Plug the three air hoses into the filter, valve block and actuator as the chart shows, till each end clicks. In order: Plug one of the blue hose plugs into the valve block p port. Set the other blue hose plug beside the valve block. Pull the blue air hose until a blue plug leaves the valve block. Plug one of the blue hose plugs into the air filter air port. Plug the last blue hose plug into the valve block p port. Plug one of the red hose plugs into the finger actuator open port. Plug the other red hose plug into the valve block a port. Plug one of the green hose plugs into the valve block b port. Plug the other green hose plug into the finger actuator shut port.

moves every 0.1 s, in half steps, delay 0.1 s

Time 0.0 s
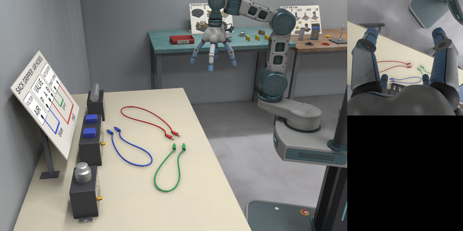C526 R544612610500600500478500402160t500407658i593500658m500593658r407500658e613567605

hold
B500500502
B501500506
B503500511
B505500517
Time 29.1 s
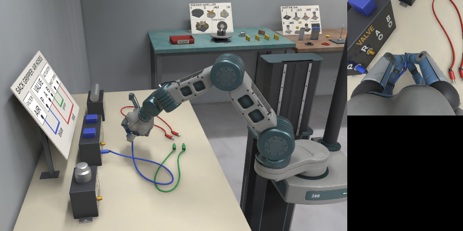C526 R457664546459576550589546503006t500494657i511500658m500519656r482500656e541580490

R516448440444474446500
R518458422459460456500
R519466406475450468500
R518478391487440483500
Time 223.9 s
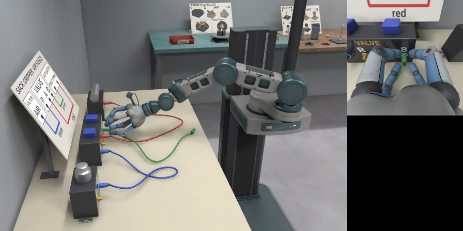C526 R432670568408537487516566574035t500474657i526500657m500527657r470500657e553609570

R504492500r499500500
R509480501r500500501
R517464503r501500500
R522454507501498498500r503500500e520452505
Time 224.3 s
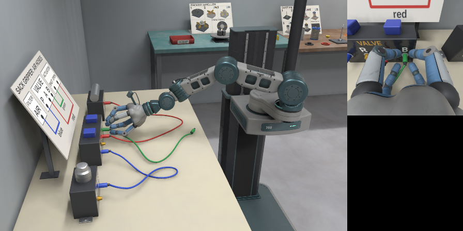C526 R433667568408537487516566574034t500474657i526500657m500527657r470500658e555605571

R541464509501496491500r503500499e521430508
R561478512504494479500r503500500e522418509
R576484514509486456500r502500500e521406508
R582482516514476436500e513410506
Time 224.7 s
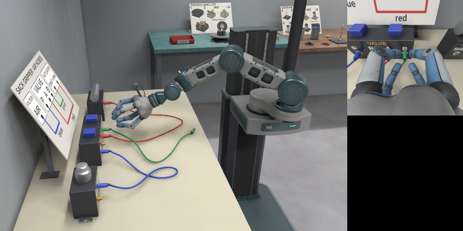C526 R444661570413548485521562576034t500474657i526500657m500527657r473500658e560589572

R579486514520468426500
R575488512527462423500
R574488510532456426500
R573490512534450434500
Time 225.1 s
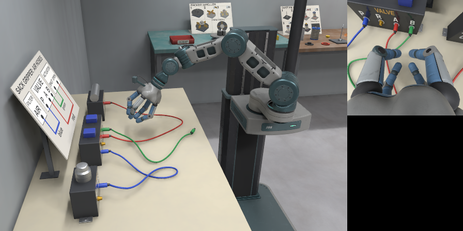C526 R459659572447582480528539588034t500474657i526500657m500527657r474500658e559580572

R576492510534442448500
R579494509530432462500
R583494507521422478500
R582496509511416490500e540498499
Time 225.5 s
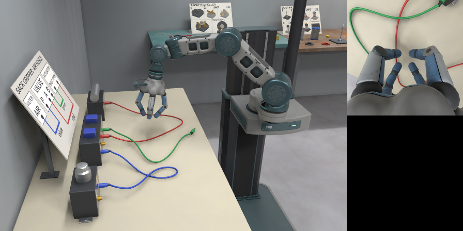C526 R479658575490599490490509599034t500474657i526500657m500527657r474500658e555578568

R578496506505412496500
R574498506502410497500
R565500505502410497500
R561500505501410498500e535486501
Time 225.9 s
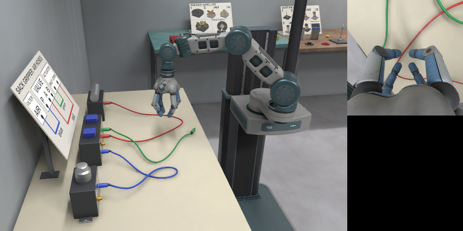C526 R495657576499600490432506573034t500474657i526500657m500527657r474500658e566577569

R558498501503410499500e534476491
R552500499503410499500e530472486
R548502499503410499500e526474485
R547502501501410498500e525480487
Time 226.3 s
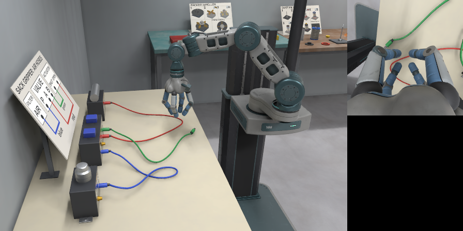C526 R507657576504600492401506516034t500474657i526500657m500527657r474500658e573571567

R544502497499410497500e523482486
R540502497500410496500
R535502496500412488500
R535504496500412481500
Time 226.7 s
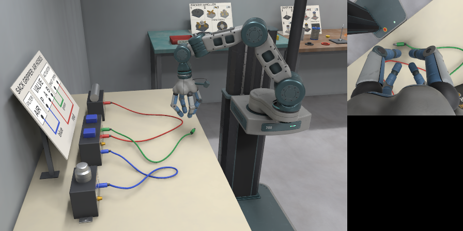C526 R517658576510599497413507451034t500474657i526500657m500527657r474500658e577569565

R529506495501412475500
R524508491506414471500
R520510487513418468500
R517512484519420465500
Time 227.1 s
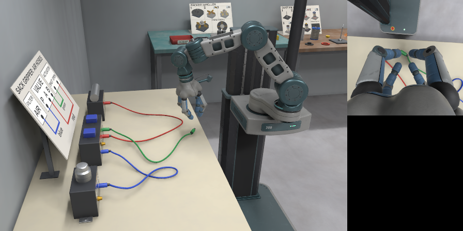C526 R523659576526596510461520410034t500474657i526500657m500527657r474500658e570572557

R512514484528420463500
R508516484537422464500
R496522481543424468500
R482528477545430474500
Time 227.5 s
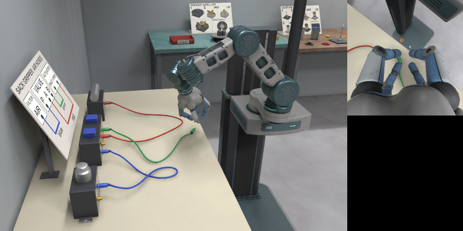C526 R526661573533582546523541412034t500474657i526500657m500527657r474500658e558574540

R464530478535452482500
R458526484520476491500
R471516494
R489506498503498499500
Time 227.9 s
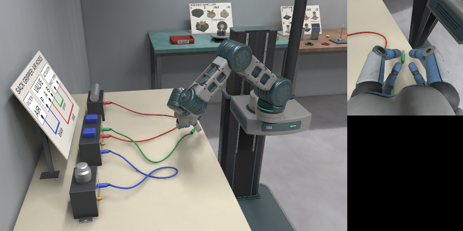C526 R519666570524567570552552432034t500474657i526500657m500527657r474500658e550583530

hold
hold
R504508512
R510518525502504501500
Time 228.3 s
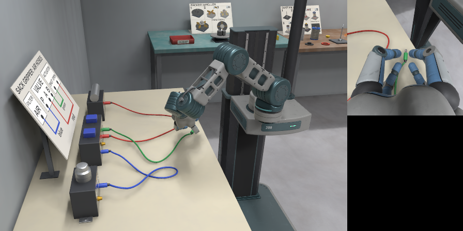C526 R518667570524566571552553433034t500474657i526500657m500527657r474500658e549583530

R513530532504508500500
R510538532507510497500
R507538523
R504530512
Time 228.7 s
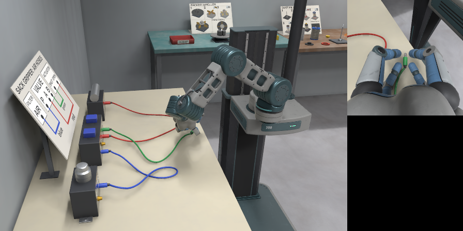C526 R520674577529563572549555432034t500474657i526500657m500527657r474500658e546588532

R505520503
R502516501t500505500i495500500m500495500r505500500
R498512499
R498510499t500505500i495500500m500496500r504500500
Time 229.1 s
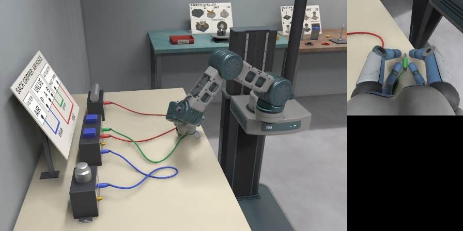C526 R521678578529563572549555432028t500476657i524500657m500523657r477500657e545589532

R500506500500500500500t500505500i495500500m500502501r498500501
Rt500505500i495500500
Rt500505500i495500500
R500506500500500500500t500505500i495500500m500503501
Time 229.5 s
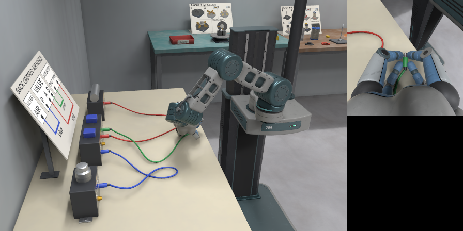C526 R521678578529563572549555432020t500482658i518500658m500521657r479500657e545589532

Rt500505500i495500500
Rt500505500i495500500
Rt500505500i495500500
Rt500505500i495500500
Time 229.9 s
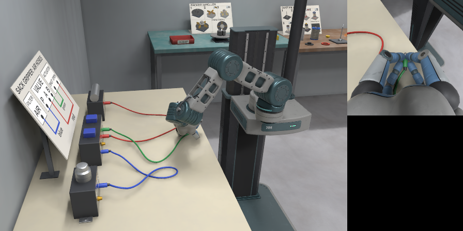C526 R521678578529563572549555432014t500488658i513500658m500521656r479500657e545590532

Rt500506500i494500500
Rt500502499i497500499m500501501r499500501
Rt500506496i490500494m500494498r507500497
Rt500513491i480500487m500484492r517500492
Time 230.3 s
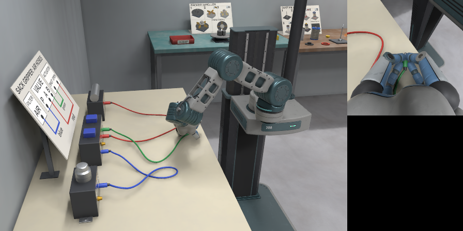C526 R521678578529563572549555432011t500490658i511500659m500521656r480500657e545590532

Rt500519487i472500480m500475486r526500485
Rt500519487i471500479m500474484r527500484
Rt500518488m500475485
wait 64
R500494500
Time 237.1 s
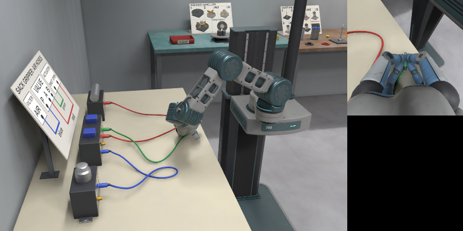C526 R521679578529563572549555432007t500493656i509500657m500519655r482500656e545590532

R500484500
R502472501
R499464502
R482468506500496500500
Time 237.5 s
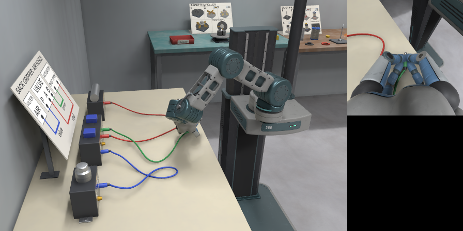C526 R521673578529563572549555432007t500493656i509500657m500519655r482500656e546586532

R467476512500490500500
R457484516500480500500
R456488517502472501500
R457490516502470501500
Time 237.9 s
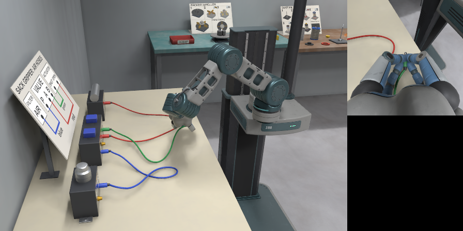C526 R512669581519563575557555439007t500493656i509500657m500519655r482500656e545584534

R460492515500468500500
R461494513500468500500
R467496512500468500500
R467496512500468500500e519492507
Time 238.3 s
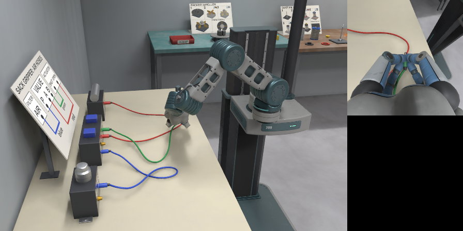C526 R504668584504563577569555452007t500493656i509500657m500519655r482500656e547582535

R467496512500468500500
R468496513501468503500
R468500513499468502500
R468500513499468502500
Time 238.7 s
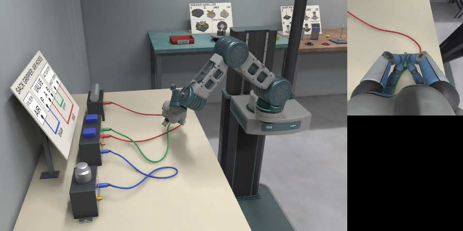C526 R496668587484563576579555471007t500493656i509500657m500519655r482500656e551578538

R467498512500468500500
R468500513500468500500
R468500513499468502500
R468500513499468502500
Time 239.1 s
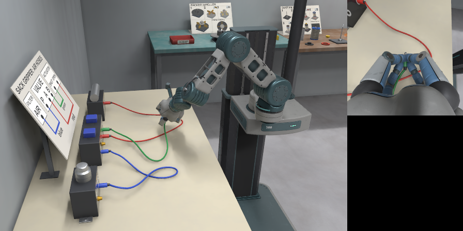C526 R489668589469563571583554488007t500493656i509500657m500519655r482500656e552576541

R468500513500468500500
R467502515500468500500
R466504517500468500500r525500485e483476534
R465504514499468502500e459468540
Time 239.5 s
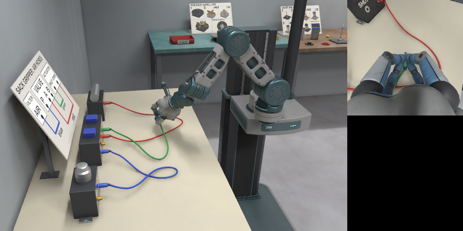C526 R481668592451563560583554510007t500493656i509500657m500519655r482500656e552571548

R463506514499468502500e446466549
R463508517500468500500e446474556
R464508520500468500500e448482562
R460512520498468499500e449488567
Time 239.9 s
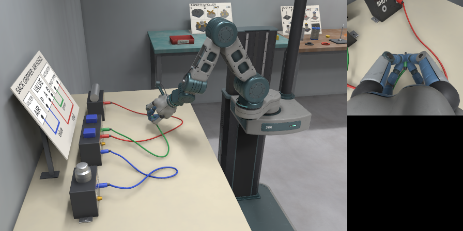C526 R474669594440563549579554527007t500493656i509500657m500519655r483500656e543566556

R454516521498470499500e446498568
R450520523499472502500e445506569
R450524523499474502500e447514570
R458526521498482499500e456520552
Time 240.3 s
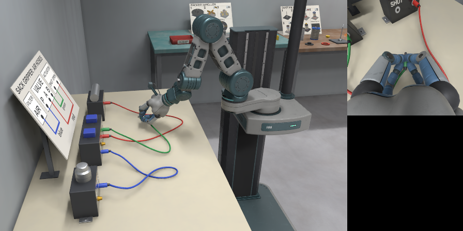C526 R462673599430563534571555545007t500493656i509500657m500519655r483500656e529567573

R469526516e464522527
R482524506e472522506
R494520501e480518497
R500510500e490512496
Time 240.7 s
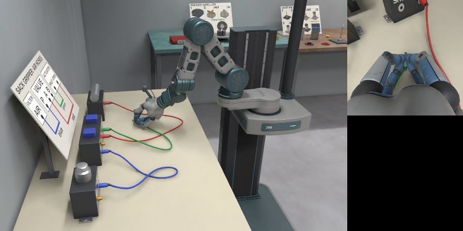C526 R458678601430564531570554547007t500493656i509500657m500519655r483500656e524570576

hold
R500504500500500500500
hold
Ri472500480r524500485
Rt500510493i480500486m500481490r518500490
R499504497t500495498i499500495m500495497r504500497
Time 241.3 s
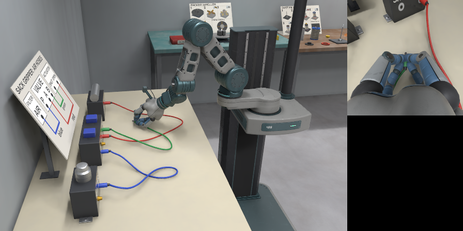C526 R458678601429563531569555547008t500492656i509500657m500519655r483500656e523571576

R499502497t500483501i515500500m500506501r493500501
R499496497t500483502i516500501m500508502r491500502
R501480498i514500502m500508502r490500502
R501462498m500506502r492500502e538474526
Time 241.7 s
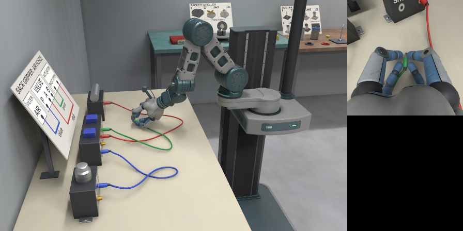C526 R457677601429563531569555547031t500475657i524500657m500526657r475500657e525569576

R509440496m500502501r498500501e561462538
R517428496t500499500m500499500r501500500e575456542
R513448494e553470528
Re520490513
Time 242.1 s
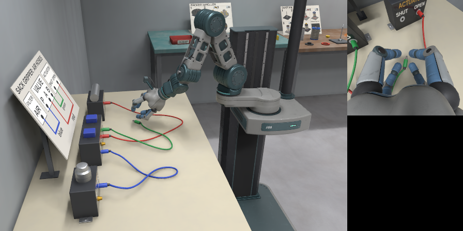C526 R460664599429563531569555547034t500474658i526500657m500527658r473500658e538562584

hold
hold
R500480500482514496500
R500464500463530491500e547478560
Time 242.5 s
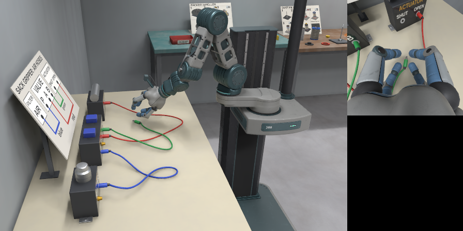C526 R460664599430564531570555545034t500473658i526500657m500527658r473500658e538562584

R500460500446548497500e545480556
R501468498435566506500e533488534
R500476496433576513500
R502482497437580515500
